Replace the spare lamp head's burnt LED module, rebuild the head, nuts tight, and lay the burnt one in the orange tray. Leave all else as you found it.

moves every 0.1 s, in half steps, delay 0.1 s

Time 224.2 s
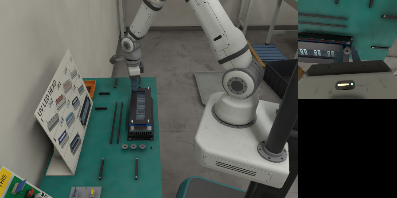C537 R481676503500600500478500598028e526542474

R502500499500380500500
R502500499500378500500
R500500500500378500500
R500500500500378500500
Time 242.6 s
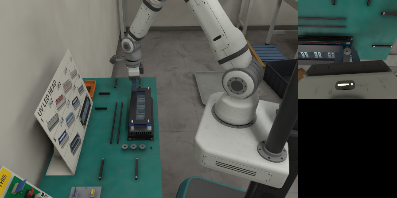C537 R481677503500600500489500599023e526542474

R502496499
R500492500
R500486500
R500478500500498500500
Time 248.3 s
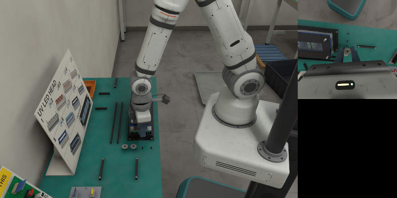C537 R492676429499600500519500402023e530532433

R505454515502386499500
R508476522499384498500
R511490528499382498500
R512498535500380500500
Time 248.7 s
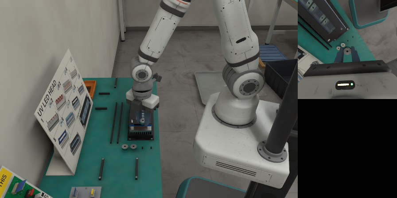C537 R494665432500600499589500454023e541527436

R513500539501380502500
R514500541500380500500
R514500538500380500500
R512500532500384500500
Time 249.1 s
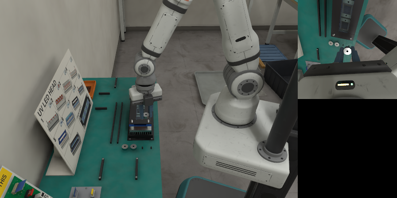C537 R496665441500600500592500539023e543526439

R510500523500388500500
R507500518500406500500
R505500512500434500500
R502500506500462500500
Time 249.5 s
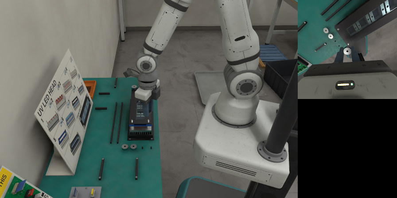C537 R498665445500600500542500591023e544526441

R501500502500484500500
hold
hold
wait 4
R498510501
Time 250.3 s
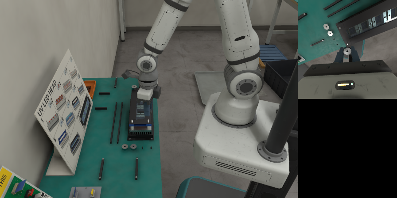C537 R498665446500600500531500595023e544526442

R498522501
R498536501
R498542501
R498534501
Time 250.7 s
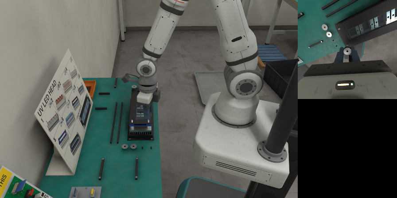C537 R498670446500600500531500595023e539528442

R500522500
hold
hold
hold
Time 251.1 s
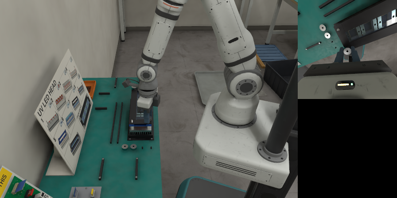C537 R498674446500600500531500595023e533530443

R500504500
R500506500500502500500
R500506500500516500500
R500504500500536500500
R501502502500572500500
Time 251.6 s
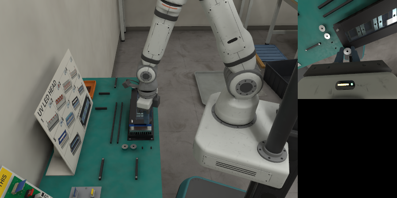C537 R498676446500600500535500593023e532531443

R500500503500604500500
R500500503500618500500
R501500502500622500500
R501500502502624499500
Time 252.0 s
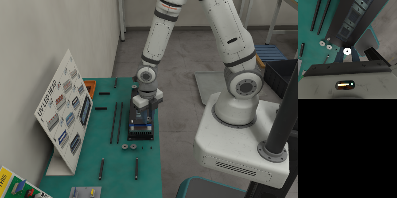C537 R498676446500600500580500561023e532531443

R501500502502622499500
R501500502502622499500
R501500502502622499500
R501500502502622499500
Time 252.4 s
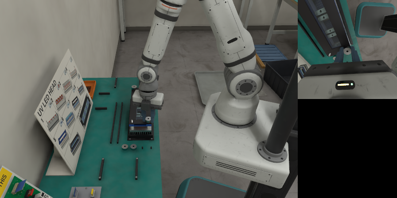C537 R498676446500600500594500465023e532531443

R501500502502622499500
R500500500502624499500
R502500499502624499500
R500500500500622500500
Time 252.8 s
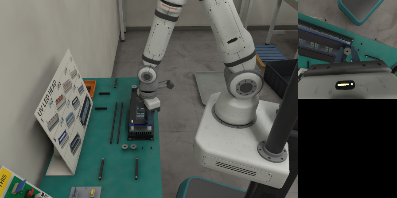C537 R498676446499600500531500405023e532531443

R500500500502622499500
R500500500502622499500
R500500500500622500500
R500500500500622500500
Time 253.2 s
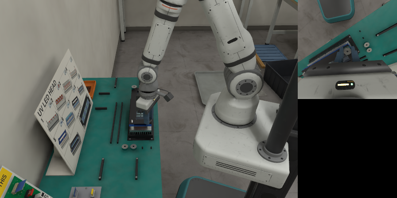C537 R498676446500600500445500416023e532531443

R500500500500624500500
R500500500500624500500
R500500500500622500500
R500500500502622499500
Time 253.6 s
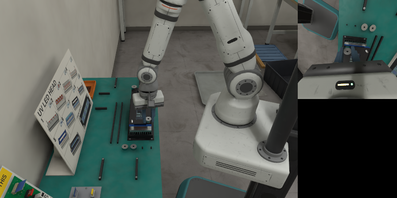C537 R498676446500600500400500491023e532531443

R500500500502620499500
R498500501500606500500
R498500501500586500500
R500500500500552500500
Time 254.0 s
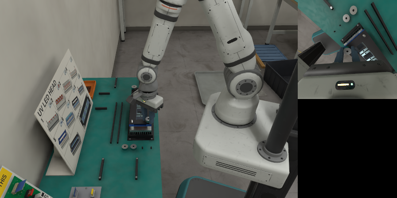C537 R498676446500600500427500568023e532531443

hold
hold
hold
R500500500500484500510
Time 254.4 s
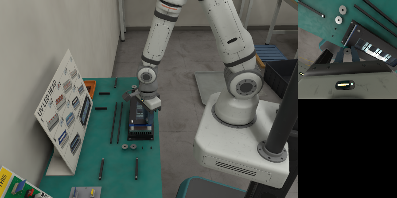C537 R498676446500600500444500583023e532531443

R501498502500462500509
R501498502500426500500
R501500502500396500500
R500500500500380500500
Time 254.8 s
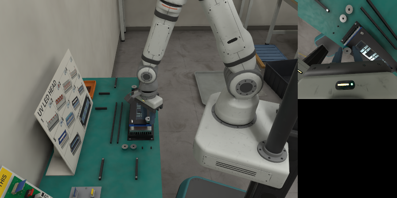C537 R498676446500600500423500564033e532531443

R500500500500378500500
R500500500500378500500
R500500500500376500500
R500500500500376500500
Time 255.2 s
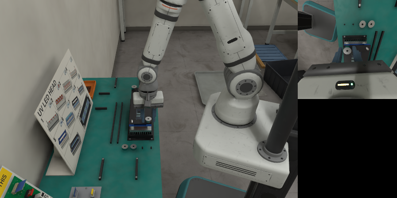C537 R498676446500600500402500482032e532531443

R500500500499378498500
R500498500499378498500
R500500500500378500500
R500500500500378500500
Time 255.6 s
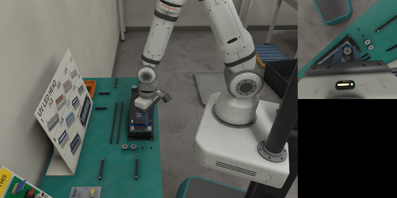C537 R498676446500600500444500417032e532531443

R502500499500376500500
R500500500500376500500
R500500500500378500500
R500498500500378500500
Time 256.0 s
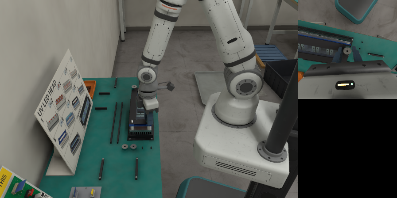C537 R498676446500600500540500408032e532531443

R500498500500378500500
R500500500500378500500
R500500500500376500500
R500500500500376500500
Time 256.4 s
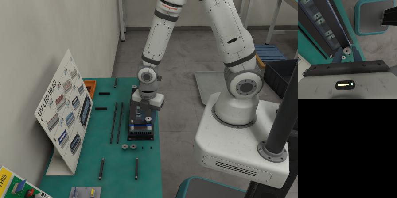C537 R498676446500600500596500474032e532531443

R500500500500378500500
R500500500500378500500
R500500500499380498500
R501500502499394498500
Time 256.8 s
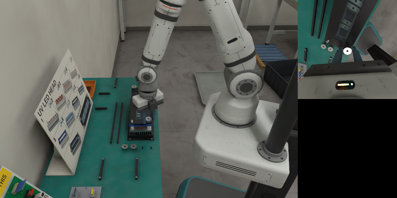C537 R498676446500600500581500559032e532531443

R500500500498414501500
R500500500498450501500
R500498500500482500500
hold
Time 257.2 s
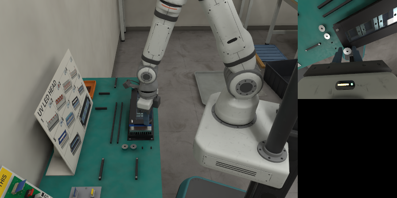C537 R498676446500600500533500594032e532531443

hold
R500500500500518500468
R500500500500540500500
R500500500500574500500
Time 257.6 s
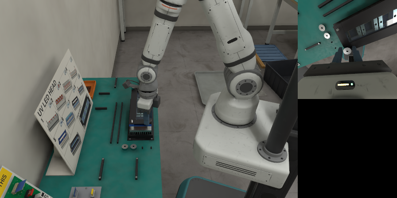C537 R498676446500600500531500595032e532531443

R500500500500604500500
R500500500500618500500
R502500499502622499500
R500500500502622499500
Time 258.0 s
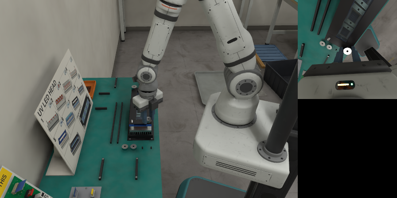C537 R498676446500600500580500560026e532531443

R500500500500622500500
R500500500500622500500
R500500500502622499500
R500500500500624500500
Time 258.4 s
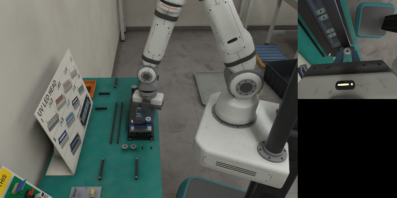C537 R498676446500600500597500476023e532531443

R500500500500624500500
R500500500502622499500
R500500500500622500500
R498500501500622500500
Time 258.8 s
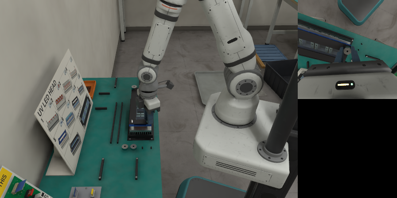C537 R498676446500600500531500405023e532531443

R498500501500624500500
R498500501500624500500
R498500501502622499500
R498500501502622499500
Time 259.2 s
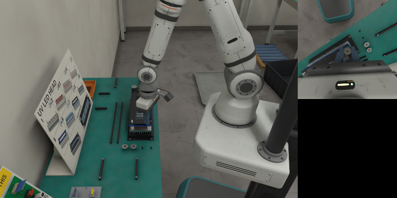C537 R498676446500600500455500411023e532531443

R498500501500622500500
R500500503500624500500
R500500503500624500500
R500500503500622500500
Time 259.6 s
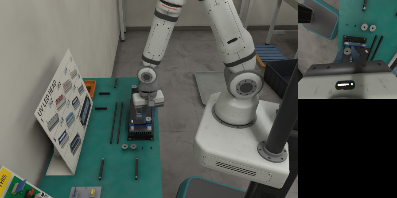C537 R498676446500600500400500491023e532531443

R500500503502620499500
R501500502502606499500
R501500502500586500500
R501500502500550500500
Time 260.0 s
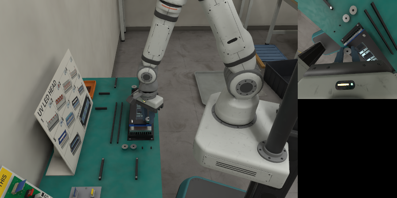C537 R498676446500600500427500569023e532531443

R501500502500518500500
hold
hold
R501500502500484500510
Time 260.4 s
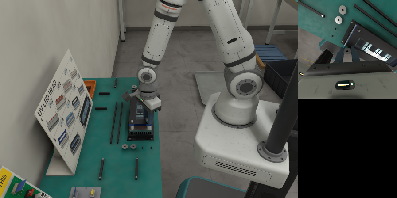C537 R498676446500600500445500583023e532531443

R501500502500460500509
R501500502500424500500
R501500502500394500500
R500500500500380500500
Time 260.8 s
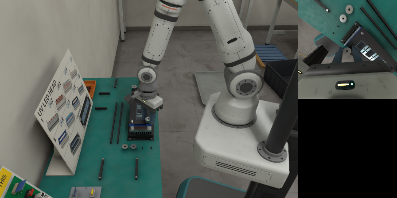C537 R498676446500600500423500564032e532531443

R500500500500378500500
R500500500500378500500
R500500500500378500500
R500500500500378500500
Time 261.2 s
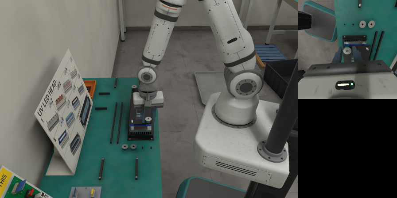C537 R498676446499600500402499481032e532531443

R500500500500378500500
R500498500500376500500
R500498500500376500500
R500500500500378500500
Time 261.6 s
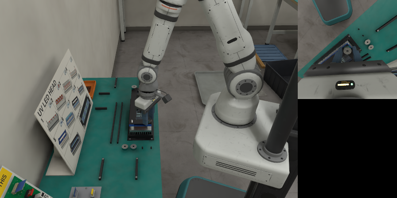C537 R498676446499600500444500417032e532531443

R500500500500378500500
R500500500500378500500
R500500500500378500500
R500500500500376500500
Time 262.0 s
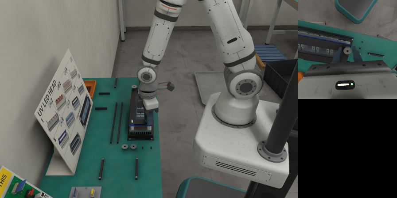C537 R498676446499600500529500404032e532531443

R500500500500376500500
R500500500500378500500
R502500499500378500500
R500498500500378500500
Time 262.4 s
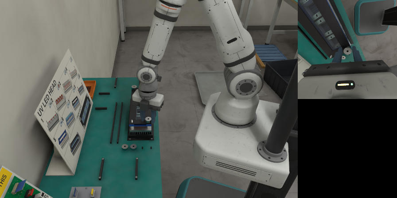C537 R498676446500600500593500464032e532531443

R500498500500376500500
R500500500500376500500
R500500500500380500500
R500500500498394501500
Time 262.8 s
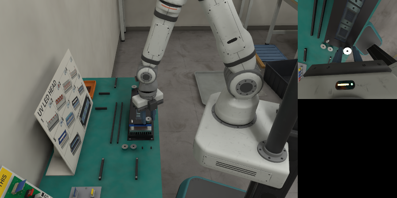C537 R498676446500600500580500560032e532531443

R500500500498414501500
R501500502500450500500
hold
hold
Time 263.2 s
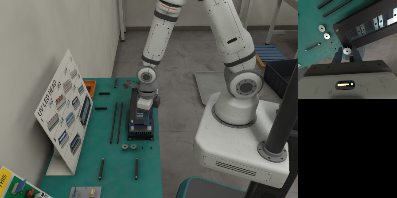C537 R498676446500600500531500595032e532531443

R500500500500518500468
R500500500500540500500
R500500500500574500500
R500500500500604500500
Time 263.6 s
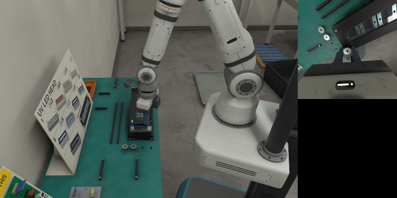C537 R498676446500600500538500592026e532531443

R500500500500618500500
R500500500500622500500
R500500500500624500500
R500500500500624500500
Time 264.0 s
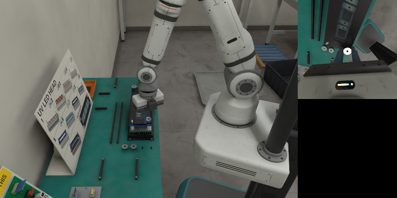C537 R498676446500600500595500531024e532531443

R499500498502622499500
R499500498502622499500
R499500498500622500500
R499500498500622500500
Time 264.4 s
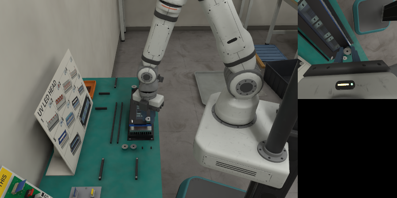C537 R498676446500600500584500445024e532531443

R499500498500624500500
R499500498500624500500
R497500500500622500500
R497500500500622500500
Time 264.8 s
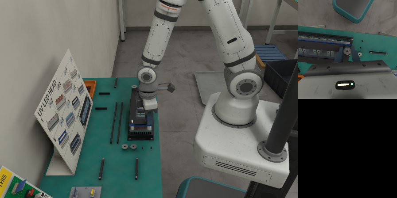C537 R498676446500600500509500400024e532531443

R498500501500624500500
R498500501502624499500
R498500501502622499500
R498500501502622499500
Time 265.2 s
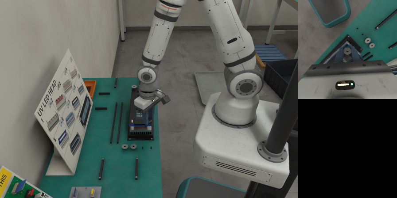C537 R498676446500600500428500431024e532531443

R498500501502622499500
R498500501502622499500
R498500501502622499500
R500500500500620500500
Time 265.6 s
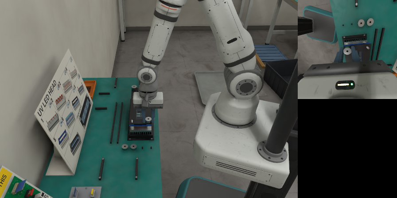C537 R498676446500600500401500513024e532531443

R500500500500608500500
R500500500500586500500
R500500500500550500500
hold
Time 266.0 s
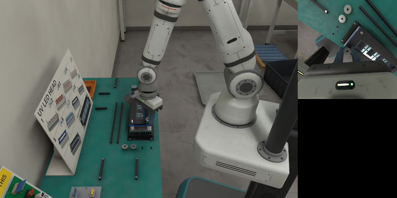C537 R498676446500600500438500578024e532531443

R500500500500504500500
hold
hold
R500500500500482500510
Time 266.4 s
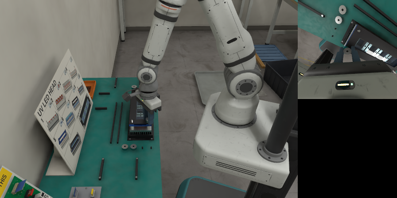C537 R498676446500600500445500583024e532531443

R500500500500460500508
R500500500500426500500
R500500500500396500500
R500500500500380500500
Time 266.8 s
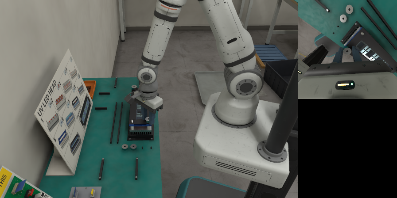C537 R498676446500600500423500564033e532531443

R500498500500378500500
R500498500500378500500
R500500500500378500500
R501500502500378500500
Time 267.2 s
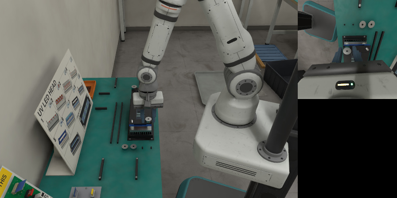C537 R498676446500600500402500481032e532531443

R501500502500378500500
R500500500500376500500
R500500500500376500500
R500500500500378500500
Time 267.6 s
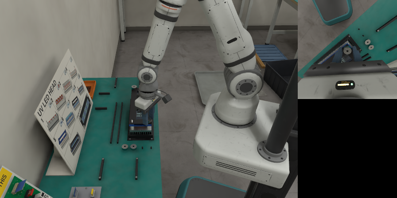C537 R498676446500600500453500412032e532531443

R500500500500378500500
R500500500500378500500
R500500500500378500500
R500498500500378500500
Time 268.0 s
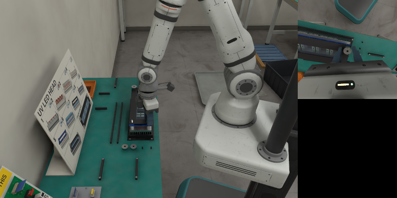C537 R498676446499600500540500408032e532531443

R500498500500376500500
R500500500500376500500
R500500500500378500500
R500500500500378500500
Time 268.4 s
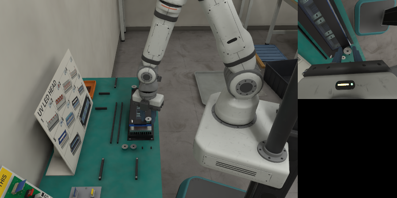C537 R498676446500600500597500474032e532531443

R500500500500378500500
R502500499500376500500
R500500500500380500500
R500500500500394500500
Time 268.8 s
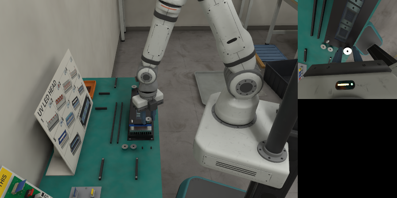C537 R498676446500600500580500559032e532531443

R500500500500414500500
R500498500500450500500
R500498500500482500500
hold
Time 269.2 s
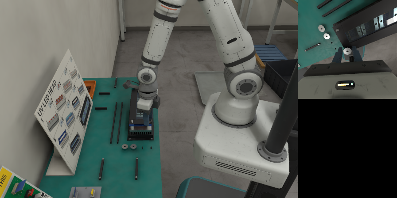C537 R498676446500600500532500595032e532531443

hold
R500500500500518500468
R500500500500540500500
R500500500500574500500
